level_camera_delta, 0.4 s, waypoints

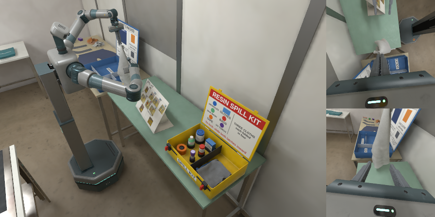R -342 912 1693, -31 53 79, 93 0 37, 70. L -429 728 1900, 9 99 -5, -86 6 -51, 3. Base. Camera 2094, -2 63 78, 100 4 0

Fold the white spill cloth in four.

R500500500 L498500499504540500503 B500500500
